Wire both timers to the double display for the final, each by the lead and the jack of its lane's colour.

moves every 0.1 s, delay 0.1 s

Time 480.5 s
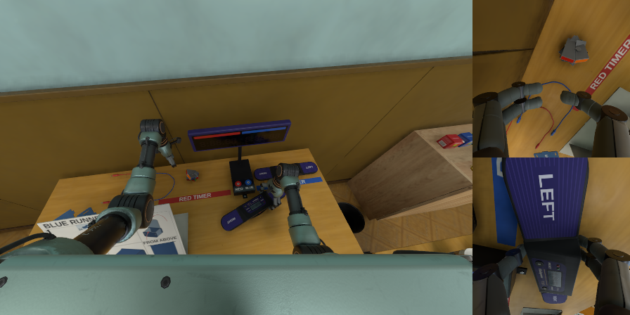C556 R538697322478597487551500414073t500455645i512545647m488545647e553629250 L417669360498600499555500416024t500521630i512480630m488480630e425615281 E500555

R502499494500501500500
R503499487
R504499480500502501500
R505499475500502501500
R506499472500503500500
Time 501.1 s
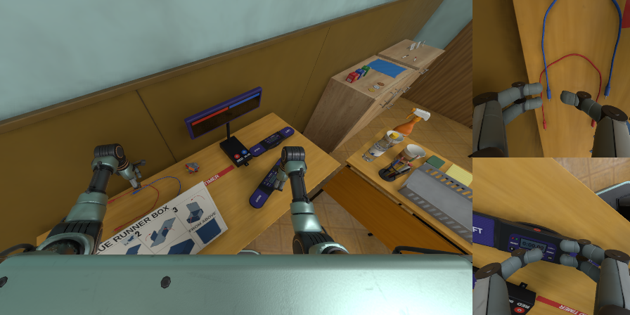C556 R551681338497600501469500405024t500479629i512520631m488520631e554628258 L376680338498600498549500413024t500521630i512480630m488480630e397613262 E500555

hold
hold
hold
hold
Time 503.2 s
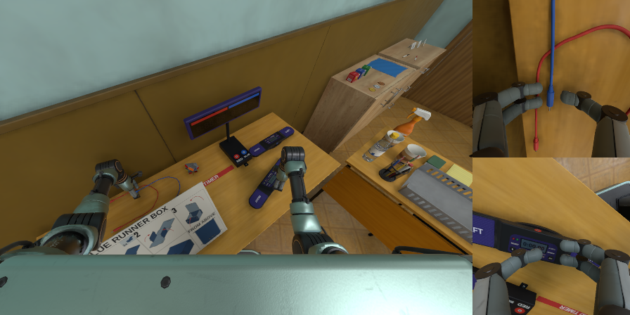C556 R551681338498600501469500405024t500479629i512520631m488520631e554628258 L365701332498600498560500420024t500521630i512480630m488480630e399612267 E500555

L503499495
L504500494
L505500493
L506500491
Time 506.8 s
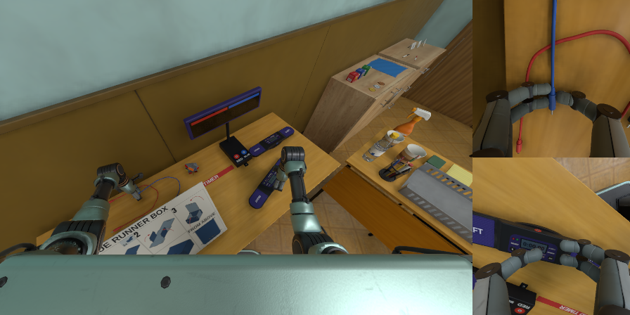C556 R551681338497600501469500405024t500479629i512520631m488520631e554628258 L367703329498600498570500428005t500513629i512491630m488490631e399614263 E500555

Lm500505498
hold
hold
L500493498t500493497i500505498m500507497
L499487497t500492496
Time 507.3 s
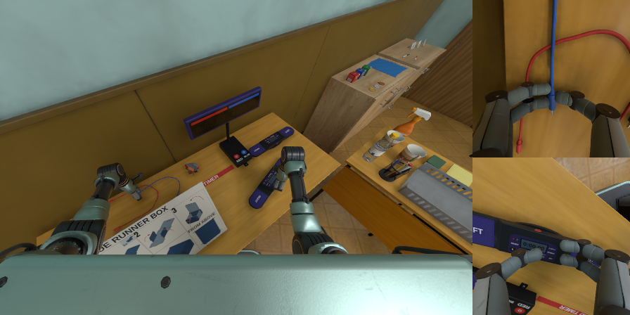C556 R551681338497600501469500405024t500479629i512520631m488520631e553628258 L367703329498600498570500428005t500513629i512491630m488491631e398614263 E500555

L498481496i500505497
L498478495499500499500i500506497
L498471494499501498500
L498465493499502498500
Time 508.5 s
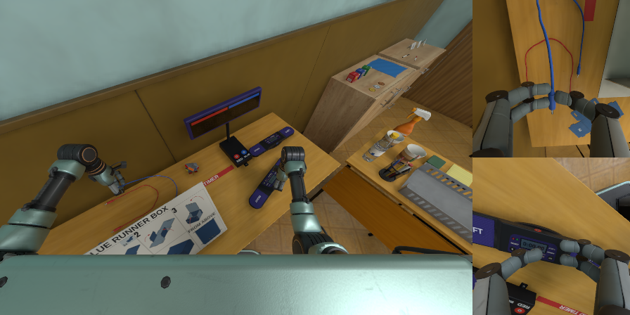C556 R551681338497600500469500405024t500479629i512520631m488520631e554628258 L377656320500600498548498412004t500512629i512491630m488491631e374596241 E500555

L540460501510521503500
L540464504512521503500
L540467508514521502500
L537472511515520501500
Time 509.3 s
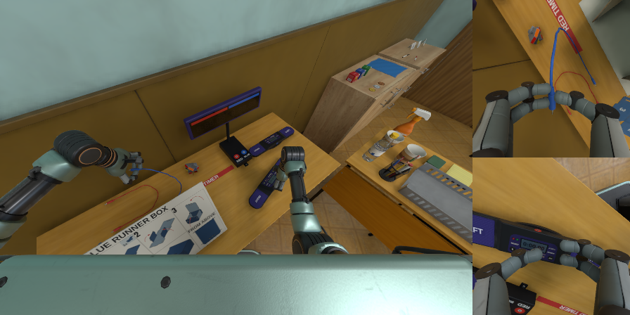C556 R551681338498600501469500405024t500479629i512520631m488520631e554628258 L408629329502593537493537407004t500512629i512491630m488491631e367584238 E500555

L535479519519516496500
L536478520520515495500
L536477521521514493500
L537476522522513492500
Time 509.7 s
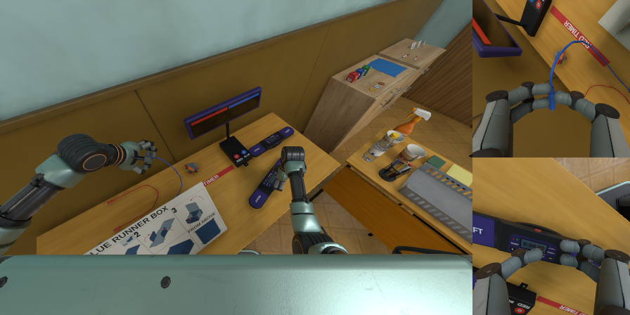C556 R551681338498600501469500405024t500479629i512520631m488520631e554628258 L423621338518579559476561425004t500512629i512491630m488491631e370590238 E500555

L538474523522511491500
L539472524521509491500
L540469524520506491500
L540468523519504491500
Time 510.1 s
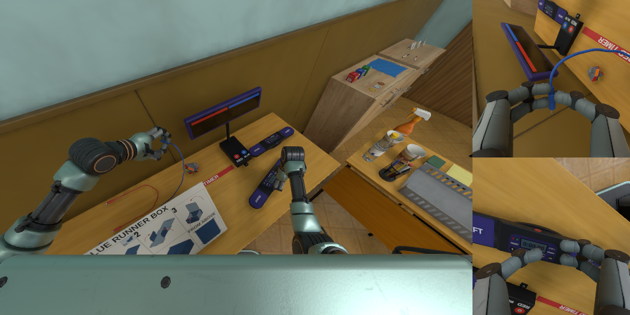C556 R551681338498600501469500405024t500479629i512520631m488520631e554628258 L439609348537555575476584451004t500512629i512491630m488491631e386610240 E500555

L539466522517501491500
L537464521515499492500
L535460520513498493500
L533458518511497495500
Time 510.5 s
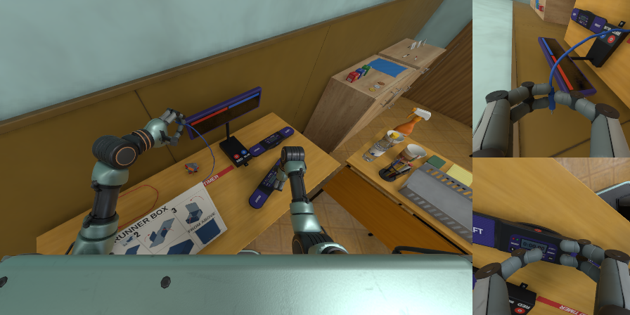C556 R551681338498600501469500405024t500479629i512520631m488520631e553628258 L454594358543531585486595472004t500512629i512491630m488491631e418627250 E500555

L528458515508497496500
L522459511506498496500
L515464507505500497500
L510467505504501498500
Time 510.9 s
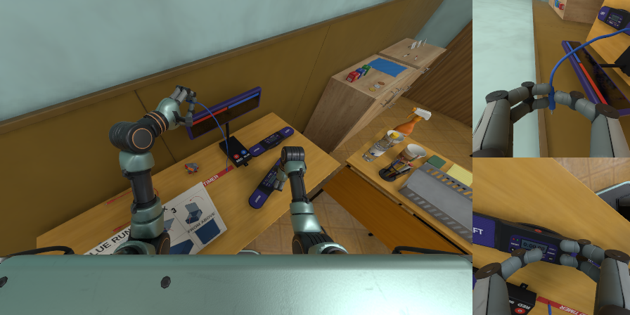C556 R550681338497600500469500405024t500479629i512520631m488520631e553628258 L464577365541519589492598483004t500512629i512492630m488491631e442626262 E500555

L506471503502502499500
L504476502501503499500
L504479502501504499500
L504482501501504499500
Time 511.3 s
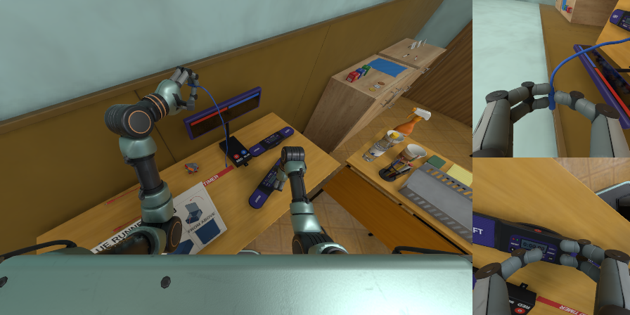C556 R551681338497600501469500405024t500479629i512520631m488520631e553628258 L467566367544516588493599486004t500512629i512492630m488491631e444622272 E500555

L502489500501502500500
hold
hold
L500499498
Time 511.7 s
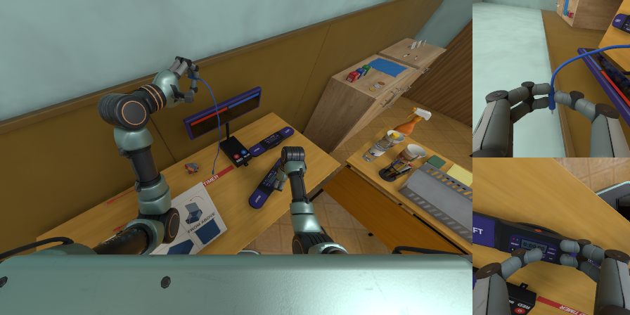C556 R551681338497600501469500405024t500479629i512520631m488520631e553628258 L468563367547515587493599487004t500512629i512492630m488491631e443621274 E500555

hold
hold
L499499498
hold
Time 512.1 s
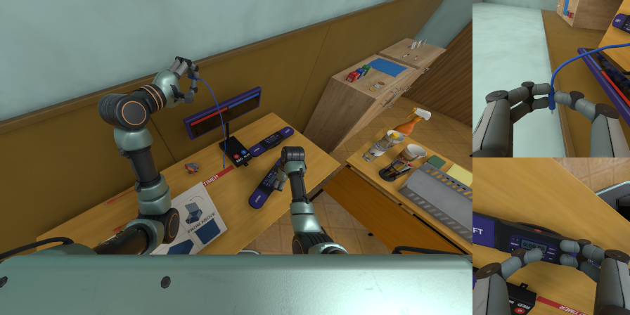C556 R551681338497600501469500405024t500479629i512520631m488520631e553628258 L468563367547515587493599487004t500512629i512492630m488491631e443621274 E500555

hold
hold
hold
hold
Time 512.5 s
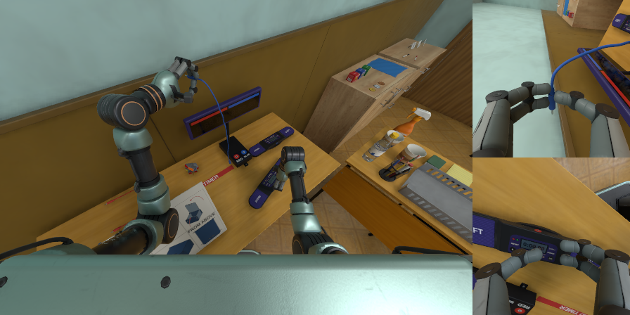C556 R551681338497600501469500405024t500479629i512520631m488520631e553628258 L468563367547515587493599487004t500512629i512492630m488491631e443621274 E500555

hold
hold
hold
hold
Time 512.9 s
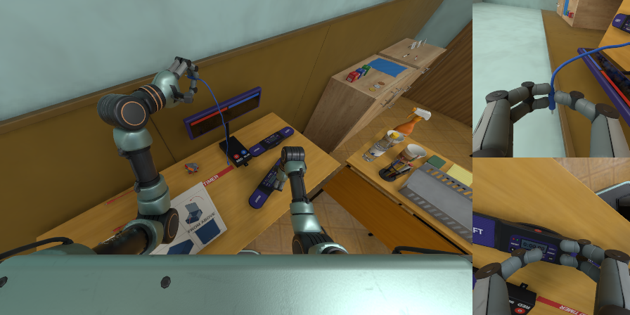C556 R551681338497600501469500405024t500479629i512520631m488520631e553628258 L468563367547515587493599487004t500512629i512492630m488491631e443621274 E500555

hold
hold
hold
hold
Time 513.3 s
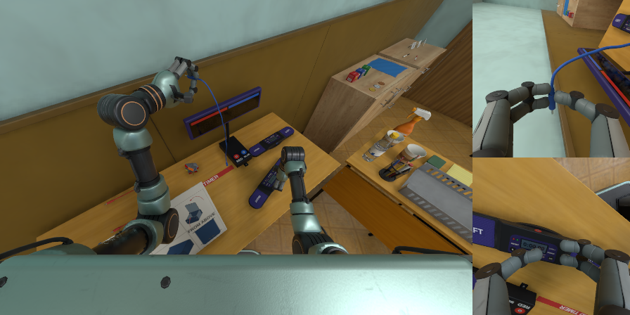C556 R551681338497600501469500405024t500479629i512520631m488520631e553628258 L468563367547515587493599487004t500512629i512492630m488491631e443621274 E500555

hold
hold
hold
hold
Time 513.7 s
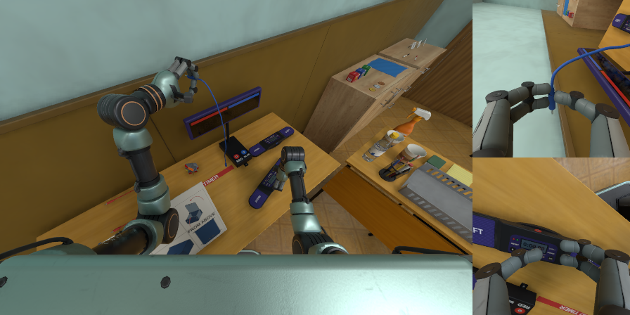C556 R551681338497600501469500405024t500479629i512520631m488520631e553628258 L468563367547515587493599487004t500512629i512492630m488491631e443621274 E500555

hold
hold
hold
hold
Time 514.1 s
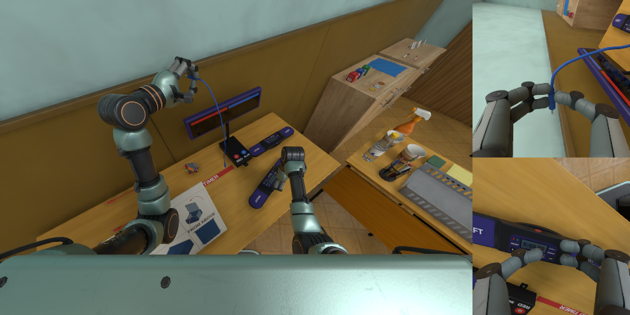C556 R551681338497600501469500405024t500479629i512520631m488520631e553628258 L468563367547515587493599487004t500512629i512492630m488491631e443621274 E500555

hold
hold
hold
hold
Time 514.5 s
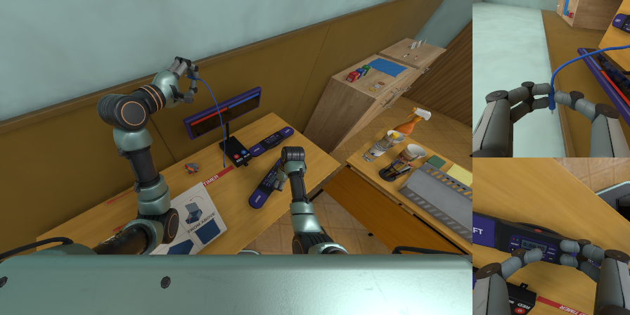C556 R551681338497600501469500405024t500479629i512520631m488520631e553628258 L468563367547515587493599487004t500512629i512492630m488491631e443621274 E500555

hold
hold
hold
hold
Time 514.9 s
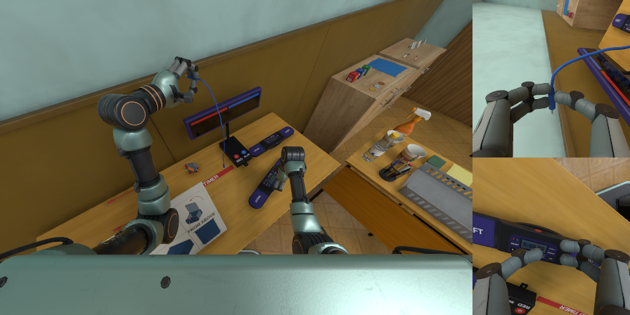C556 R551681338497600501469500405024t500479629i512520631m488520631e553628258 L468563367547515587493599487004t500512629i512492630m488491631e443621274 E500555

hold
hold
hold
hold
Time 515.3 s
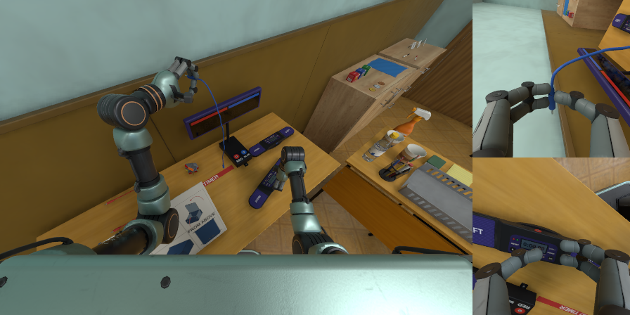C556 R551681338497600501469500405024t500479629i512520631m488520631e553628258 L468563367547515587493599487004t500512629i512492630m488491631e443621274 E500555

hold
hold
hold
hold
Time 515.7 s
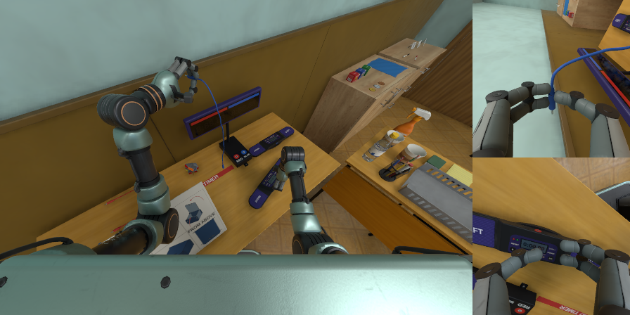C556 R551681338497600501469500405024t500479629i512520631m488520631e553628258 L468563367547515587493599487004t500512629i512492630m488491631e443621274 E500555

hold
hold
hold
R499499503500509500500 L499506498501501499500
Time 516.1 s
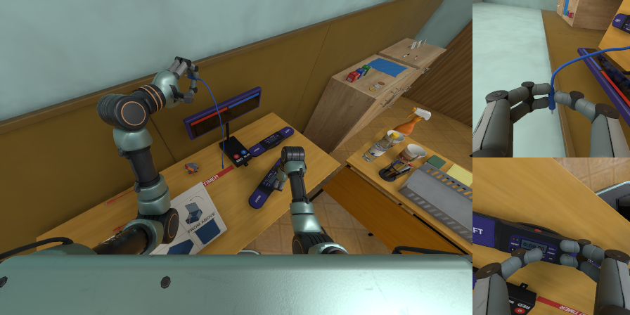C556 R551681338497600501469500405024t500479629i512520631m488520631e553628258 L468563367547515587493599487004t500512629i512492630m488491631e443621274 E500555

R497499507500518500500 L498513496502502499500
R496499510500525500500 L497521494503502498500
R496499510499528499500 L496525493503503498500
R497499510499531499500 L492532490502504499500
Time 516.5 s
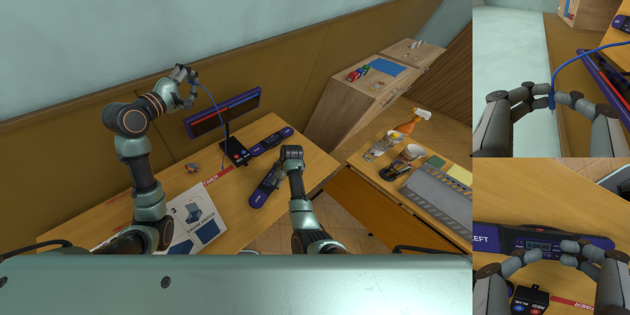C556 R549681341498600501445499417024t500479629i512520631m488520631e552627261 L467569365549511586495599490004t500512629i512492630m488491631e436626264 E500555

R498499509500532499500 L486535488501506499500
R498499508500532500500 L479535486500506500500
R497499507500532500500 L474533485499507501500
R497498508500532500500 L471531485498507502500
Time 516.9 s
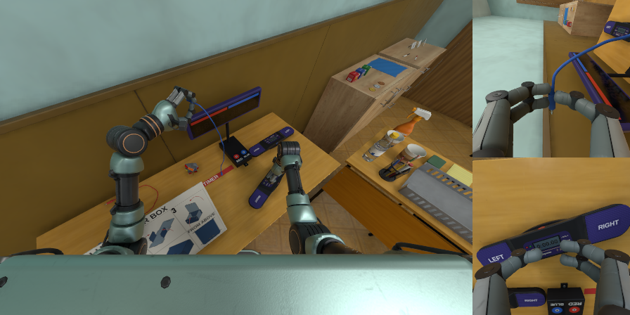C556 R548681345499600500414499450024t500479629i512520631m488520631e551625265 L461584361556511582494599491004t500512629i512492630m488491631e411624249 E500555

R498499508500532499500 L470529485496507502500
R498499507500532499500 L470527485495507504500
R498499507500531500500 L470526485494508505500
R498499507500531500500 L469526485494508505500
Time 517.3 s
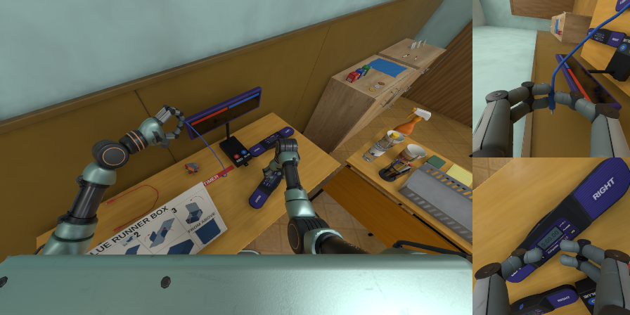C556 R548681349500600501400500493024t500479629i512520631m488520631e551624269 L449596355563518575489598486004t500512629i512492630m488491631e383607238 E500555

R499499507500531500500 L468525485493508505500
R499499507501532500500 L468524485493507506500
R499499507501532499500 L468524485492507506500
R498500507500532499500 L469525485492507507500
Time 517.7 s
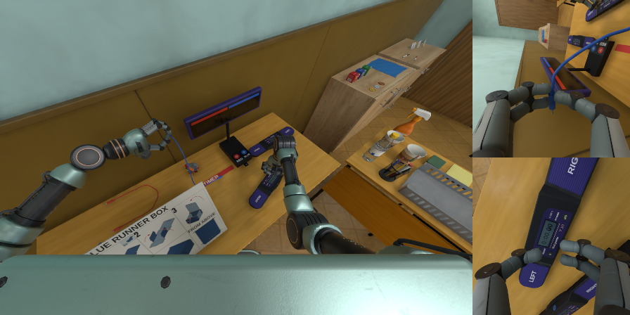C556 R547681352501600501407500538024t500479629i512520631m488520631e550622272 L435608349569530566479595478004t500512629i512492630m488491631e368586235 E500555

R498499508500532500500 L469524486493507506500
R499499508501532500500 L471522487494506506500
R499499509501532500500 L474519487495505505500
R498499508501532500500 L479516488495503505500
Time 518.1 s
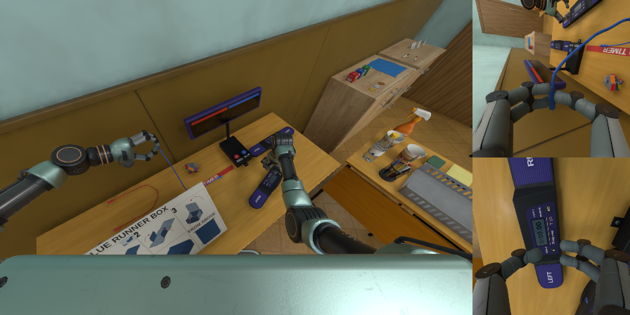C556 R546681356502600501434501575024t500479629i512520631m488520631e550620276 L422618344571542556469591471004t500512629i512492630m488491631e363574235 E500555

R498499509501531500500 L482514489496503504500
R498499509501527499500 L484512491497502503500
R498499509501522500500 L487510493497501502500
R498499506501513500500 L493505495498501502500
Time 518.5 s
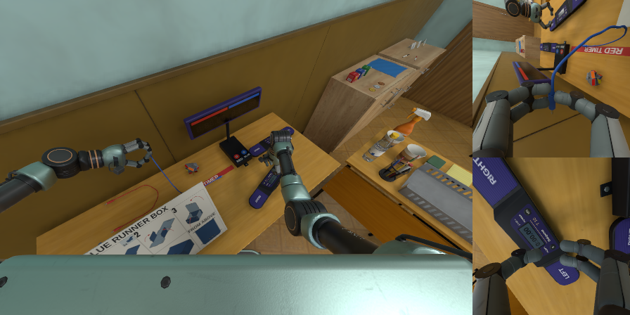C556 R544681360503600501469500595024t500479629i512520631m488520631e549617280 L414625340571548551464587468004t500512629i512492630m488491631e362571235 E500555

R500499502500505500500 L498501497
R501499499
hold
hold
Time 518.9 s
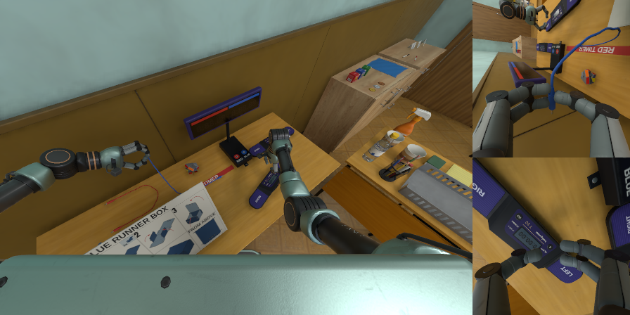C556 R544681361503600500477500597024t500479629i512520631m488520631e549616281 L413626340571550550462586467004t500512629i512492630m488491631e363572235 E500555

hold
L501498498
L502497498
hold
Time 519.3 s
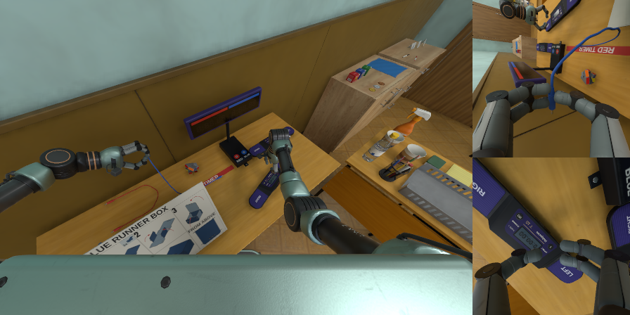C556 R544681361503600500477500597024t500479629i512520631m488520631e549616281 L413626340571550550462586467004t500512629i512492630m488491631e363571235 E500555

hold
hold
L502498498
L504498499 B500501502
L506498501500501500500 B499502504
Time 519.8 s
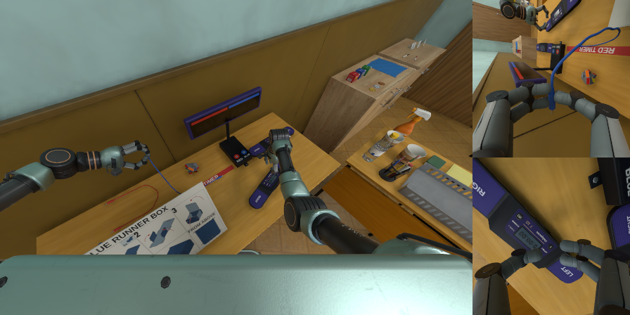C556 R544681361503600500477500597024t500479629i512520631m488520631e549617281 L414626340571550550462586467004t500512629i512492630m488491631e363572235 E500555

L509499503 B499503507
L511499505500502500500 B499504509
L514498506 B499504511
L517499508500502500500 B498505512
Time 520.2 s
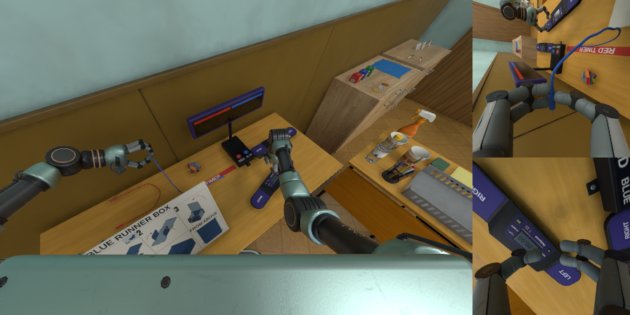C556 R544681361503600501477500597024t500479629i512520631m488520631e548617281 L418626342572550548461586468004t500512629i512492630m488491631e367585235 E500555

L521499509500503500500 B497506515
L524498510501504500500 B497507517
L524498510500504500500 B497507518
L526499511500504500500 B497508519
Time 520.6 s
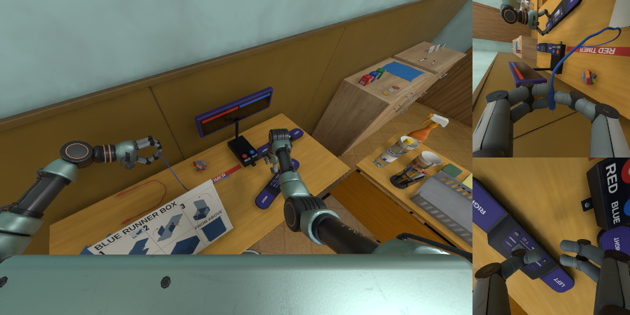C556 R544681361503600501477500597024t500479629i512520631m488520631e548617281 L426626346574550545460587470004t500512629i512492630m488491631e376600240 E500555

L529499513500504500500 B497509521
L531499513500504500500 B497510523
L533498513500505500500 B497510524
L533499512500505500500 B496510524
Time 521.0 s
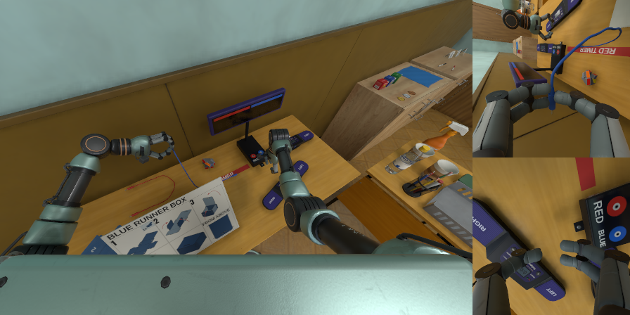C556 R544681361503600500477500597024t500479629i512520631m488520631e547616281 L438626352577550540459587472004t500512629i512492630m488491631e390612250 E500555

L534499512500505500500 B496510524
L535498511500505501500 B496510524
L537498511501505501500 B496510526
L535499511500505500500 B496510525
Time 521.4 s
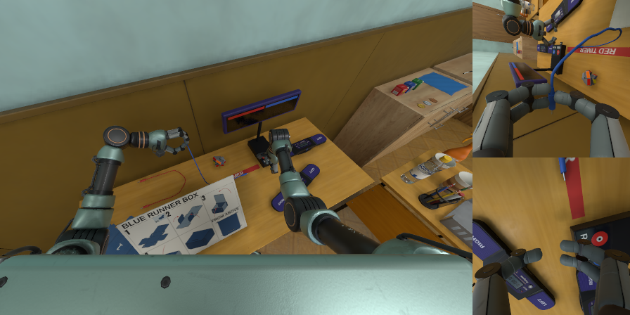C556 R544681361503600500477500597024t500479629i512520631m488520631e547617281 L452626357579550534456586475004t500512629i512492630m488491631e406619260 E500555

L535499510500505500500 B497510525
L535498509500505500500 B497510524
L534499508500505500500 B497510524
L532499507500504500500 B496509522
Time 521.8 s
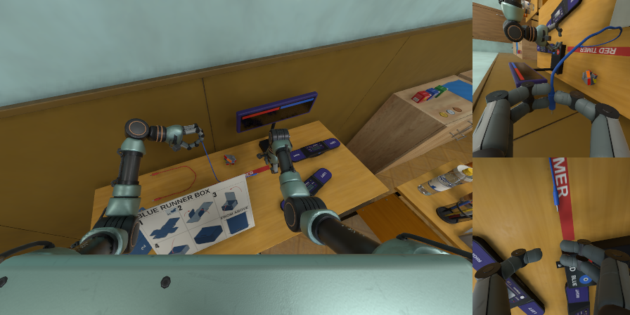C556 R544681361503600500477500597024t500479629i512520631m488520631e548617281 L466626362582550529455587478004t500512629i512492630m488491631e421621269 E500555

L531499506500504500500 B496509522
L529498505500504501500 B497508520
L527498504500504501500 B498508519
L525499504500503500500 B498507517
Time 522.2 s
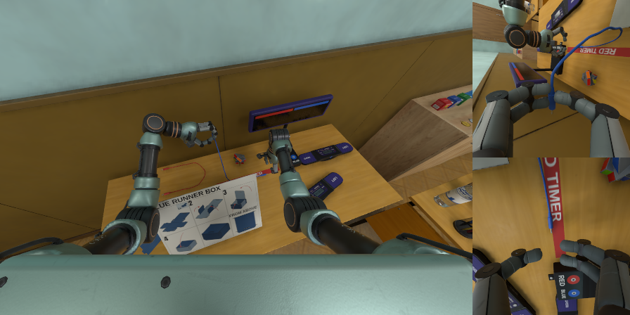C556 R544681361503600501477500597024t500479629i512520631m488520631e548617281 L479625365583550523453586481004t500512629i512492630m488491631e432620275 E500555

L522500503500503500500 B497506515
L519499502501503500500 B498505513
L517498500501502500500 B498505511
L514498500500501500500 B499504510
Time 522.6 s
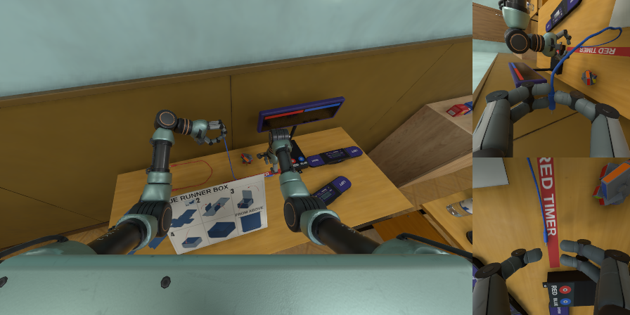C556 R544681361503600500477500597024t500479629i512520631m488520631e548617281 L488626366584550520453587484004t500512629i512492630m488491631e439619277 E500555

L510499501500501500500 B499503507
L507499501500501500500 B499502505
hold
hold
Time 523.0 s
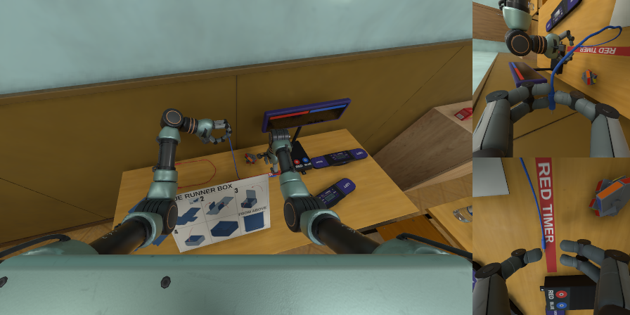C556 R544681361503600500477500597024t500479629i512520631m488520631e548617281 L492626367585550519453587484004t500512629i512492630m488491631e442618279 E500555

hold
hold
hold
L500499499
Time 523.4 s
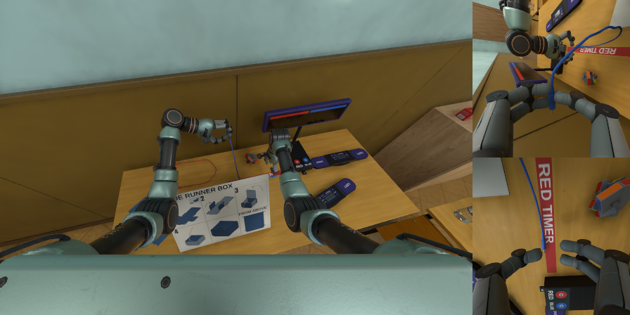C556 R544681361503600500477500597024t500479629i512520631m488520631e548617281 L492626367585550519453587484004t500512629i512492630m488491631e442618279 E500555

hold
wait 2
R504510496
R508521494500501500500
R513530491
